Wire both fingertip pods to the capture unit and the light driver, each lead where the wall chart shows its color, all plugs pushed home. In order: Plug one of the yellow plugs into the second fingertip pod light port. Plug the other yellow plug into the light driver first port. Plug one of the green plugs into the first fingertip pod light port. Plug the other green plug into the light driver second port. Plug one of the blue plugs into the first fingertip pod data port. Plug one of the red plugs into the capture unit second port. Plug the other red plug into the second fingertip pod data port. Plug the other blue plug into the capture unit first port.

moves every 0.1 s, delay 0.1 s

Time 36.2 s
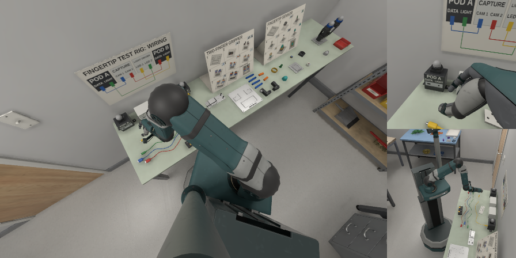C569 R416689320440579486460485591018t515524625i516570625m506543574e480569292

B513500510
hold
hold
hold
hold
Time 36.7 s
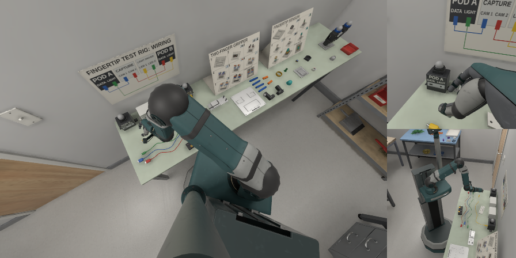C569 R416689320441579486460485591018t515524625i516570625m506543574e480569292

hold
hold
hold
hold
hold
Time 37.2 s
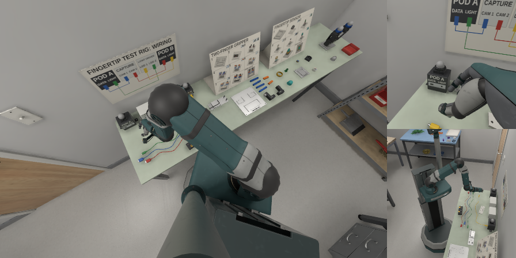C569 R416690320440579486460486591018t515524625i516570625m506543574e480569291

R504505499498501498500
R508512498496501496500
R511520497495502495500
R512527497494502494500
R510530497495502495500
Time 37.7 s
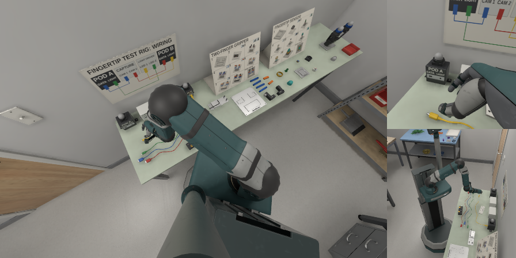C569 R420698319446582482462495592018t515524625i516570625m506543574e479572293

R506530497496501496500
R502525497
R499518498499500499500
hold
R500502500
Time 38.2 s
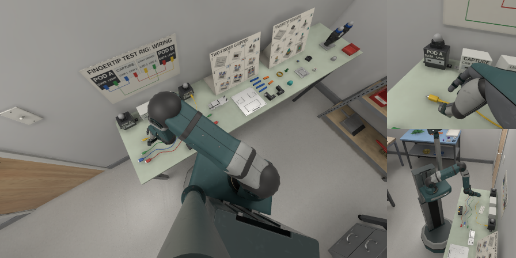C569 R421709318449583479462500593018t515524625i516570625m506543574e476580294

hold
hold
R494505500500499499500t500504500i500496500
R486511499500497498500t500508499i500494499
R480517499501496498500t500503500i500497500
R479519499501496499500t500508498i500493498m500500499
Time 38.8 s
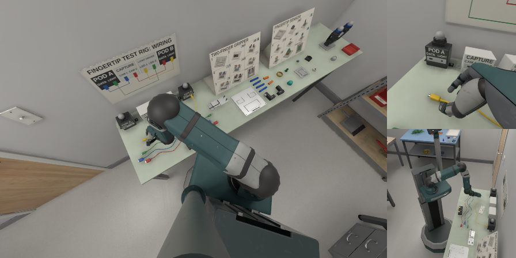C569 R418712317451584478460500592011t515528624i516566625m506543574e473585294

R485517498t499498500i499500500m500500501
R492512498500499500500
R497506499t500496501m500500501
R499502500
hold
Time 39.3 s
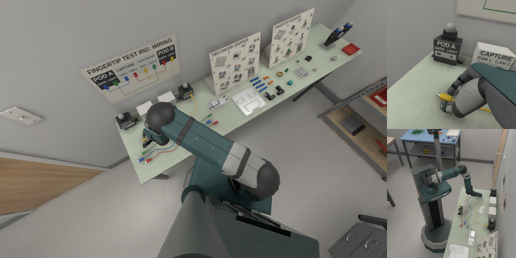C569 R412719317452585477457500590011t515529624i515566625m507543575e471591293

hold
Rt499505500i500496500
hold
hold
Rt499505500i500496500
Rt499505500
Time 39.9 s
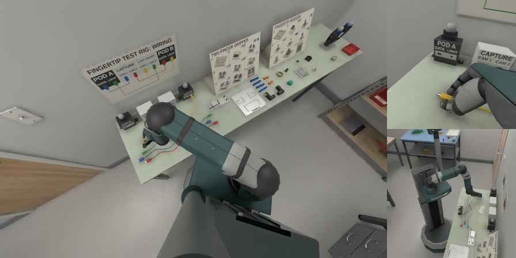C569 R412719316452585477457500590005t516532625i515562625m507543575e471591293

Rt499505500i501496501
Rt499506499i501496500
Rt499505498i501496498m500500499
Rt500513495i502489495m500500497
Rt501520492i503482492
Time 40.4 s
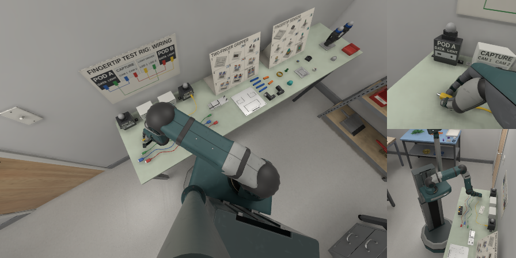C569 R412719316452585477457500590001t517535624i516559625m507543574e471591293

R502497501t501521492i503481492m500500497
R505489503499501500500m500500497
R511480507497505500500t500516494i502484494m500500497
R519474512493510501500t500510497i501490497m500500497
R526474516489516502500t500508498i501492498m500500497
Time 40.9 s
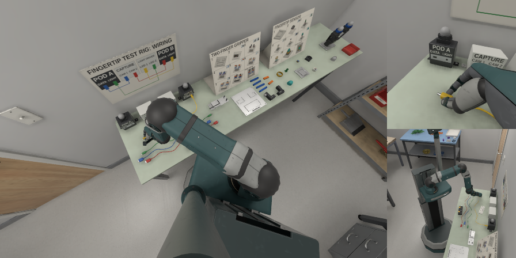C569 R416712319450583477464505593000t516536624i516559625m507543569e475583294

R530478521485521502500t501510497i502490497m500500497
R532483524483524502500t501513496i502487496m500500497
R532488525484525503500t501515495i502486495m500500497
R531492526484525503500t502517494i503484494m500500497
R530495526484526503500t501519493i503482493m500501498
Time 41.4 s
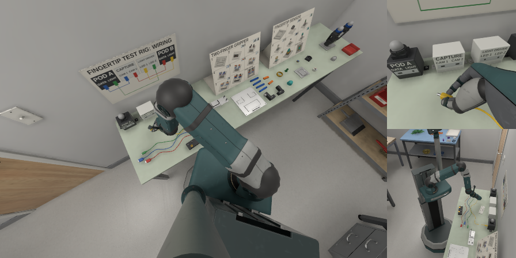C569 R432703331435573478504532595000t516536624i516559625m507544564e484572301

R529498527485526503500t502519492i504481492
R528500528486526503500i503481492m500501499
R527502529486526503500
R526504529486527504500
R524507531487527504500
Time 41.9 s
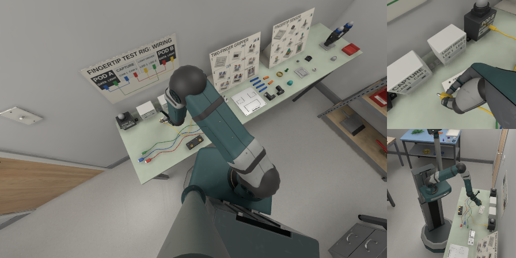C569 R445703346424564494542557571000t516537624i516559625m507545563e492570307

R522510534487527503500
R517513536489524503500
R511516535491520502500
R505516530494514501500
R499513523497507501500
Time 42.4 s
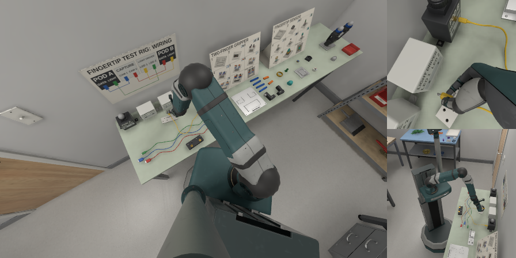C569 R452710364422561514561570537000t516537624i516559625m507545563e496578315

R498508514499503500500
R500503506500501500500t502517494i503483493
Rt502510497i502489496
Rt501507498i501492497
hold
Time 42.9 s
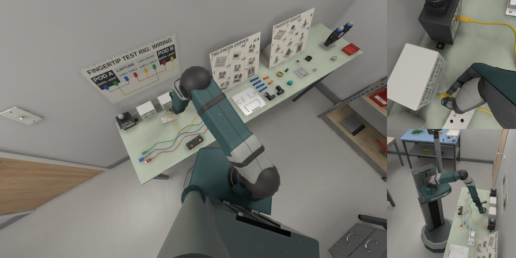C569 R451712368422561515562570535001t517536624i516559625m507545563e496581317

hold
R499500502
R497499504
R497499505500499499500
R497500505
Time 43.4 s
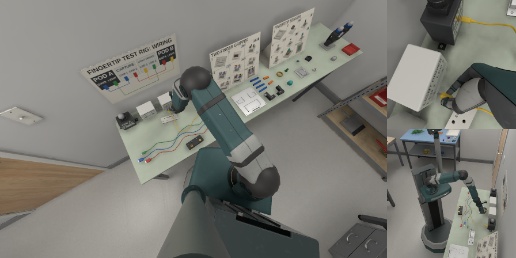C569 R450712369422561515562570536001t517536624i516559625m507545563e496581317

R497500505499501500500
R498499503498502500500
R498499503497503499500
R497499504496504499500t502510497i502490497
R497499503497503500500t502512496i502488496
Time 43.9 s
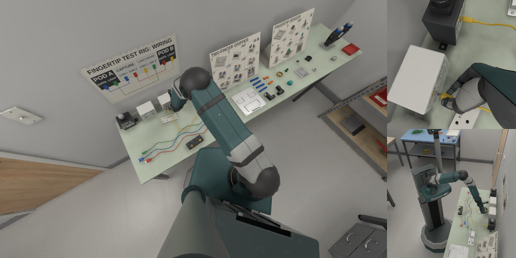C569 R449712371424563515564571530001t516536624i516559625m507545563e495582317

R498499502499502500500t503514495i503486495
Rt503516494i503483493
Rt503518494i503481493
Rt504518493i503480492
R497499503499501500500t504522491i504477490
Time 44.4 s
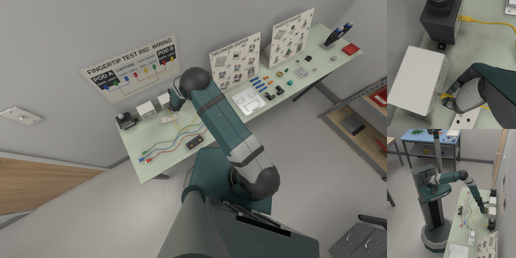C569 R449712371424563515565571528000t516537624i516559625m507545563e495582317

R495499504497503499500t504523490
R494498506497503499500i504476489
R493498506498503500500t505523491
R493499507
R494500507
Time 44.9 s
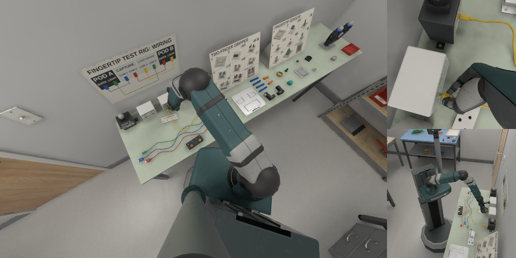C569 R447711372426565516567571521000t514538623i516559625m507545563e495583317

R494501508
R495501509
R497500507
R498498504
hold
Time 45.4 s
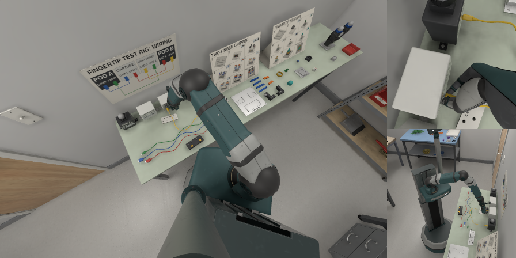C569 R447712373425565516567571522000t515538624i516559625m507545563e495583317

R498498501
R497499501t508521491
hold
R498499501
hold
Rt507520492i504476490
R500500500504497501500t504510497i502488496
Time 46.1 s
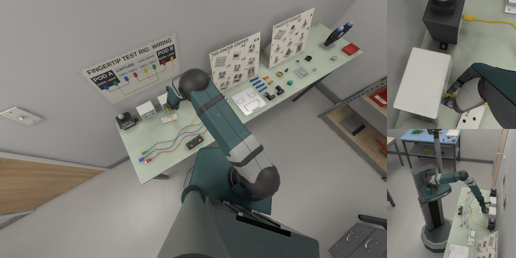C569 R447712373425565516567571522000t515539623i516560625m507545563e495583317

R503502499509492503500t499500500i499500500
R505502498510492503500t498498500i498502500
R505502495505496501500t498496500i498504500
R504501495t499497499
Ri499502499
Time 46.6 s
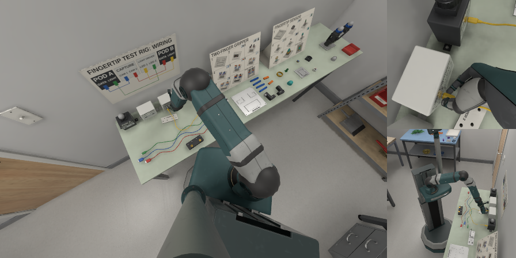C569 R448712372422561516562570535004t515535624i516563626m507545563e496583318

R501500499t500497500m500500502
Rt500496501m500497504
Rm500499507
Ri500500501m500500504
Rt501505500i500497500m499501508
